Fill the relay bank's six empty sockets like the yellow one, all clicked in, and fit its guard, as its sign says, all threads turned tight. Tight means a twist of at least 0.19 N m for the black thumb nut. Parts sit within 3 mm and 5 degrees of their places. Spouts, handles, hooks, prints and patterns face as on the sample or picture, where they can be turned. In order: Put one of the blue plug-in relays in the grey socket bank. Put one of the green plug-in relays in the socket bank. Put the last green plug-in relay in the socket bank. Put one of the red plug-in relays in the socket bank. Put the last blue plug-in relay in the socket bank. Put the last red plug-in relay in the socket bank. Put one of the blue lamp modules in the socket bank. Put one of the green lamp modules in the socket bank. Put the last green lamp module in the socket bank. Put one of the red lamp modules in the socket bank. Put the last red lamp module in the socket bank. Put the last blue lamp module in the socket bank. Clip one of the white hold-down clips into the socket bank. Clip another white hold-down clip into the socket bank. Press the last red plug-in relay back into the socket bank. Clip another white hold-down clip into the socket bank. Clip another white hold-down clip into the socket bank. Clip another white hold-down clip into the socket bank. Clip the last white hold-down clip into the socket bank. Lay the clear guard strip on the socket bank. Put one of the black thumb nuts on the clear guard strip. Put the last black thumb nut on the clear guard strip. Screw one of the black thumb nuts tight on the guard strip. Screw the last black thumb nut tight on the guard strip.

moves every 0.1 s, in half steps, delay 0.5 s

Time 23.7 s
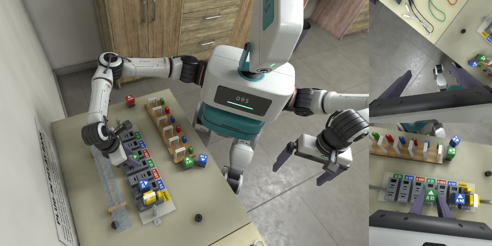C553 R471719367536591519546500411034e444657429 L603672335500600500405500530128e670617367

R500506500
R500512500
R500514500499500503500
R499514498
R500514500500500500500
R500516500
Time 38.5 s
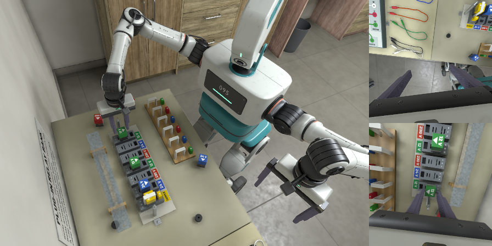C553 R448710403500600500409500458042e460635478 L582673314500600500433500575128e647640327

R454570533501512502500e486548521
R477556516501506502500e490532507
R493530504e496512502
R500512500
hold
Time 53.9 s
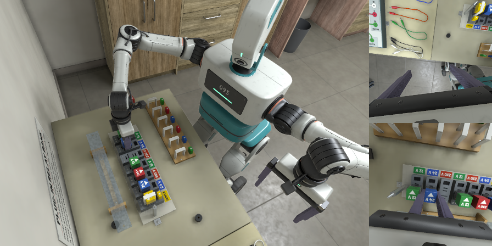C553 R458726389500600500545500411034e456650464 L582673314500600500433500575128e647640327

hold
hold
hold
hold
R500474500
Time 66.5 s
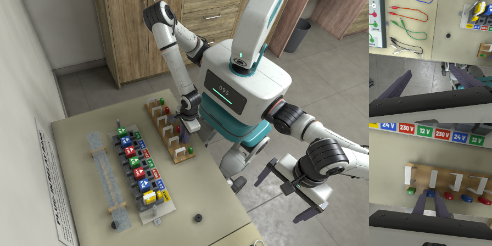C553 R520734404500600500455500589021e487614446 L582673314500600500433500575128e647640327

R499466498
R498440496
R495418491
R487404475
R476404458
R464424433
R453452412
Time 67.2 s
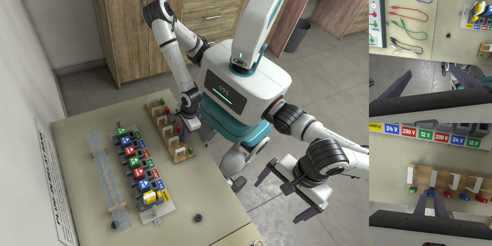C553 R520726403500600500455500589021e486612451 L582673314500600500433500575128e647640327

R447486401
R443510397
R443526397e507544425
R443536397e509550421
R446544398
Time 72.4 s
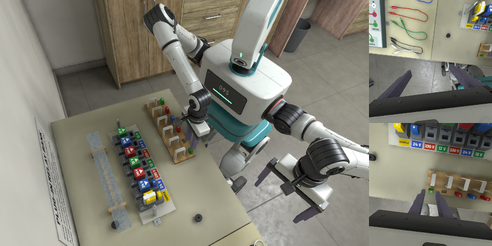C553 R526723389500600500455500589036e488616442 L582673314500600500433500575128e647640327

hold
R499522498
R499542498
R500540500500498500500
R500528500
R501514502
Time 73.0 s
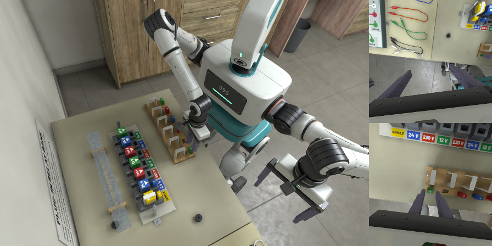C553 R527726390500600500455500589036e488617439 L582673314500600500433500575128e647640327

hold
hold
R499500498500500500475
hold
R500500500
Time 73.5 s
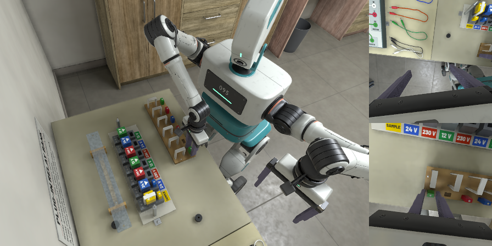C553 R527734390500600500454500589036e489620435 L582673314500600500433500575128e647640327

hold
hold
hold
hold
hold
R500484500
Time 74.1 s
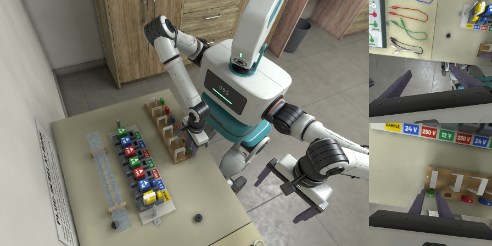C553 R527734390500600500454500589021e489620435 L582673314500600500433500575128e647640327

R500464500
R497438499
R491414496
R475398490
R455400482
R427428472
R405462463
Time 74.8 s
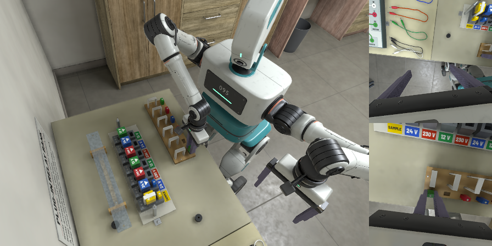C553 R527728390500600500454500589021e488617439 L582673314500600500433500575128e647640327

R391500459
R387528459
R389544458e473542482
R394552460
R413558466
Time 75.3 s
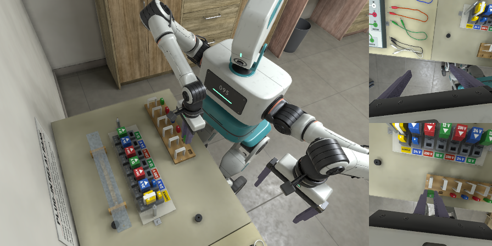C553 R514705385501600500454500589021e481616449 L582673314500600500433500575128e647640327

R433560474
R463548485
R487530493
R499512498
hold
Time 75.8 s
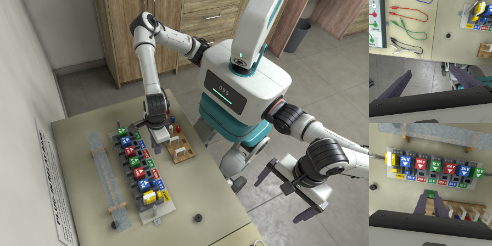C553 R485714374501600501455500589021e473629444 L582673314500600500433500575128e647640327

R502500499
hold
hold
R500506500
R500512500
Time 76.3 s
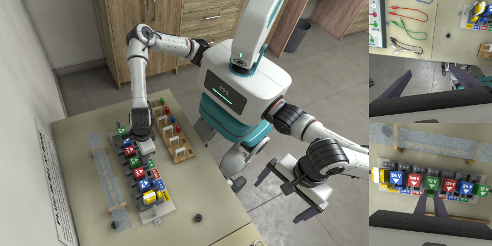C553 R478723371500600500454500589021e472633442 L582673314500600500433500575128e647640327

R500514500
R500514500
R500516500
R500518500
R500520500
R500524500
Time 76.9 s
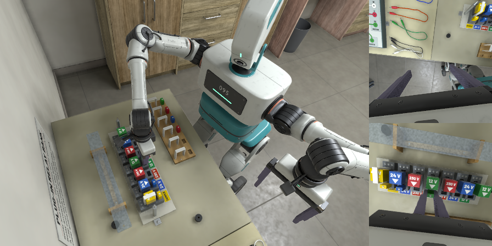C553 R478725371500600500454500589021e471634442 L582673314500600500433500575128e647640327

R500526500
R500530500
R500532500500500500500
hold
hold
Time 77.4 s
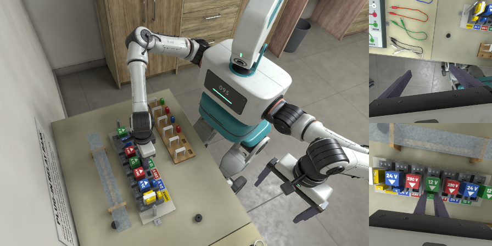C553 R478729371500600500455500589021e471636441 L582673314500600500433500575128e647640327

R500514500
R500500500500500500510
R500496500
hold
hold
hold
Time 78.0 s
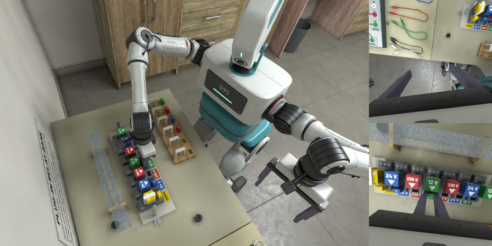C553 R478729371500600500455500589021e471636441 L582673314500600500433500575128e647640327

hold
R500474500
R500442500
R499412498
R500398500
R500414500e518464509
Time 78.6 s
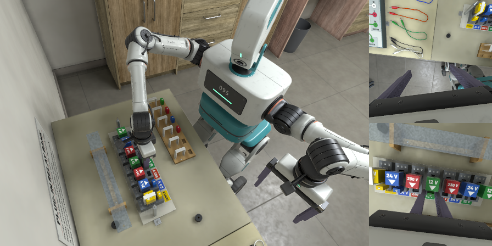C553 R478728371500600500455500589031e471636441 L582673314500600500433500575128e647640327

R500446500
R502476499
R500492500
R500500500
hold
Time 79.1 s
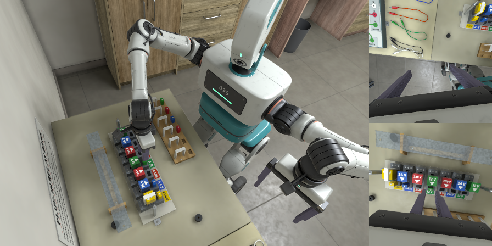C553 R478708371500600499455500589031e474627445 L582673314500600500433500575128e647640327

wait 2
B500500497
B500500487
B500500472
R498500501 L498500501 B500500458
R497500504 B500500446
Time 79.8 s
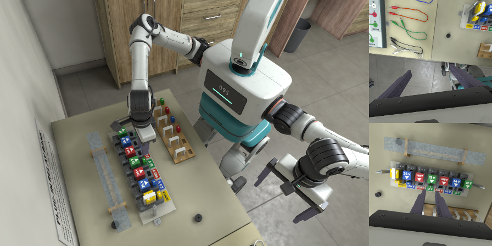C553 R478703371500600500455500589031e475626445 L582673314500600500433500575128e647640327

L498500501 B500500437
B500500431
L498500501 B500500429
R500500500 B500500429
B500500432
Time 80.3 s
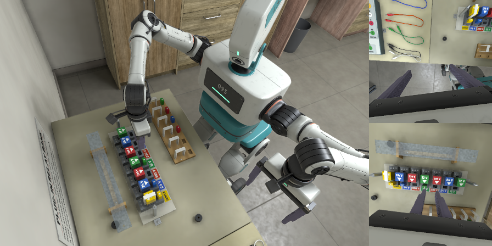C553 R472703381500600500464500593031e476626458 L569673314500600500441500581128e633640320

B500500438
B500500448
B500500460
R501500497 B500500473
L501500497 B500500488
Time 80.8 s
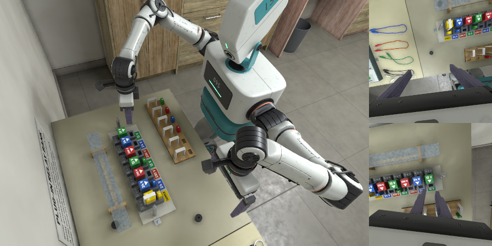C553 R459703412500600500489500599031e484626485 L536673322500600500464500593128e598640310

R501500497 L503500496
hold
hold
hold
R518506513500494500505
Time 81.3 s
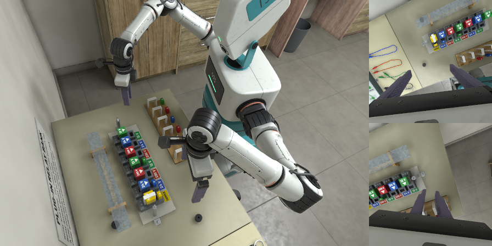C553 R456703431500600500505500600031e490626497 L517673330500600500480500598128e580640309

R540514529500488500500
R560522548500478500500
R576528560500468500500
R585532567500464500500
R586534568502462499500
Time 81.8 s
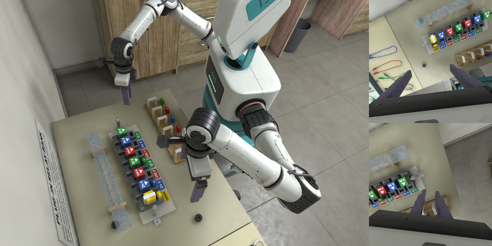C553 R456704431500600500505500600031e490626498 L517673330500600500479500598128e581640309

R585542567501462497500e518504567
R581548562501464497500
R563552549501474497500
R541552533502484499500
R522538516
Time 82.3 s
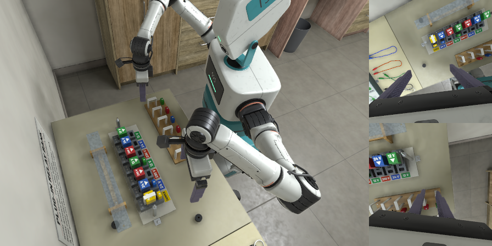C553 R475711446499600500479500598036e494624518 L517673330500600500479500598128e581640309

R507522505
hold
R499502498
hold
R500500500
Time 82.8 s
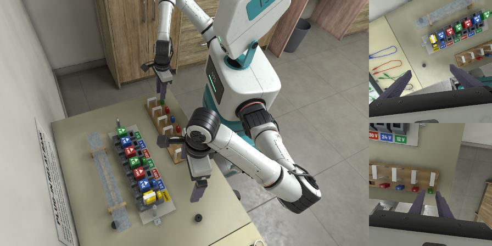C553 R492724459499600500455500589036e496627528 L517673330500600500479500598128e581640309

hold
hold
R500520500
R500540500
R500542500
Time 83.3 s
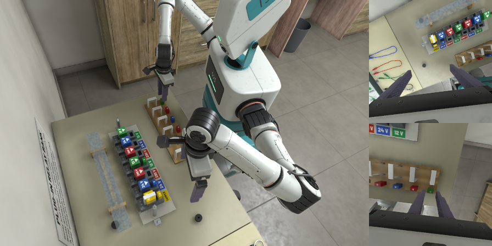C553 R492726459500600500455500589036e495628527 L517673330500600500479500598128e581640309

R500528500
R500514500
hold
hold
R500500500500500500475
hold
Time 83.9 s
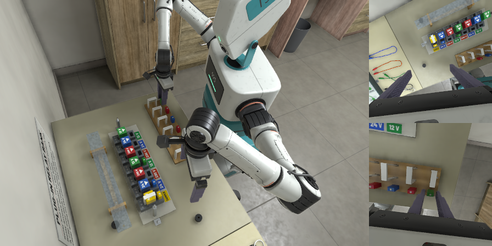C553 R492733459500600500455500589036e492631525 L517673330500600500479500598128e581640309

hold
hold
hold
hold
hold
hold
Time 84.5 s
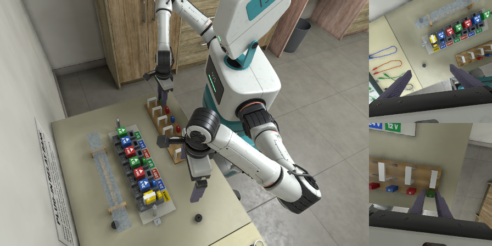C553 R492734459500600500455500589021e492631525 L517673330500600500479500598128e581640309

R500482500
R499458498
R496426493e527470513
R490402485e531464509
R479394463e520466486
R465404439e501470454
R449438414e483480419
R438474397e470496396
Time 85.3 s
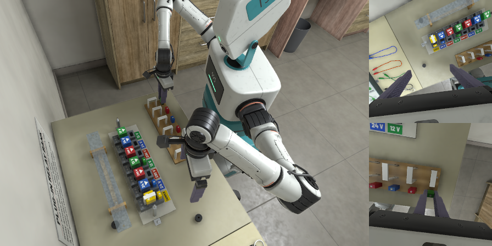C553 R492728459500600500455500589021e495628527 L517673330500600500479500598128e581640309

R432508389e464516386
R431530387e466532385
R432544389e471546385
R437552393e477554388
R444560407e485560400
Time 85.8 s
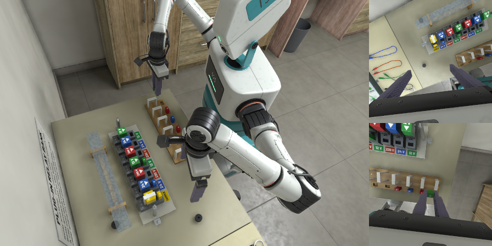C553 R483705443500600501455499589021e495621512 L518673330500600500479500598128e581640309

R455562424e491560420
R473550455e494542454
R487534484e496520484
R495518498e497508499
Re498504501
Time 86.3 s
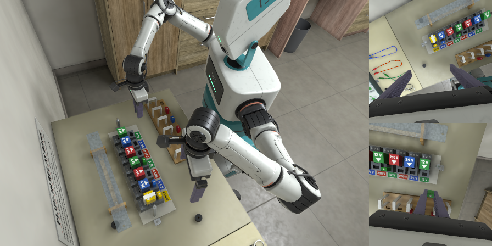C553 R465714414501600501455499589021e488634481 L517673330500600500479500598128e581640309

R500502500
hold
hold
R500506500
R499512498
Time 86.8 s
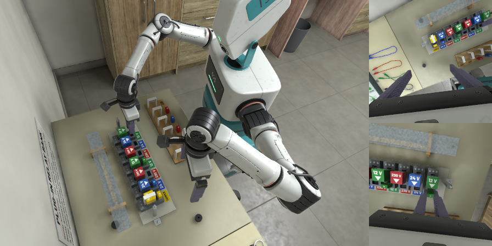C553 R460723406500600500455500589021e487640474 L517673330500600500479500598128e581640309

R499516498
R498514501498500501500
R498514501
R500516500
R500522500
R500526500
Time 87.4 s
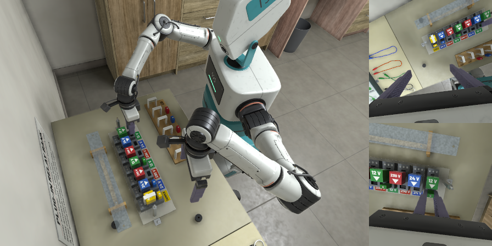C553 R461725405500600500455500589021e486642474 L517673330500600500479500598128e581640309

R500530500
R500530500
R500532500
hold
hold
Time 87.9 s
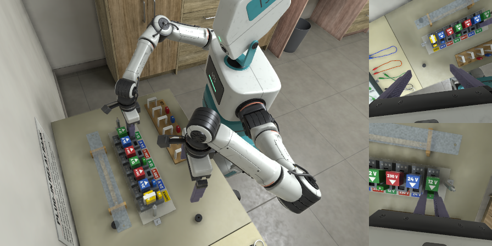C553 R461728406499600499455500589021e486643474 L518673330500600500479500598128e581640309

R500514500
R500500500500500500510
R500496500
hold
hold
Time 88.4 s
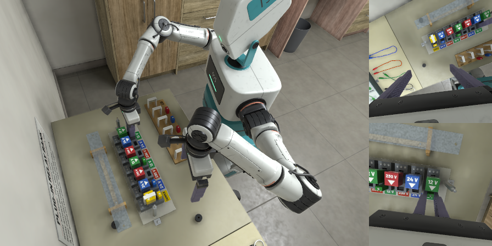C553 R461729405499600500455500590021e486643474 L518673330500600500479500598128e581640309

hold
hold
hold
hold
R500474500 L497510524500500500460
